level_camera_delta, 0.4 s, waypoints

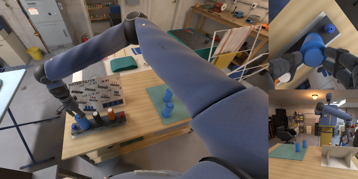R -377 678 380, 0 100 0, -88 0 48, 43, tips 0 -34 177, 15 32 178, -15 31 178. Head -9 48. Camera 880, 0 74 67, 100 0 0

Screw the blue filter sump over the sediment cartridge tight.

R500500501500413500505t500498500i500503500m500503500 E500500
